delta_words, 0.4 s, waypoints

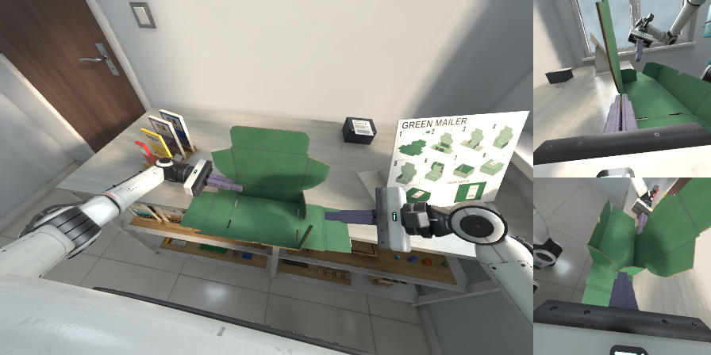R 175 436 239, -67 63 38, 14 -40 91, 0. L -94 483 378, 97 17 -16, -16 -1 -99, 2. Base. Head 11 49. Camera 1315, 0 75 66, 100 0 0

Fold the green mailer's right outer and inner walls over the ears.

R left 2 down 46 near 87 tipnear 7 cw 1 tipleft 11 open 40 L down 3 away 3 tipnear 3 tipleft 1 close 2 B500500500
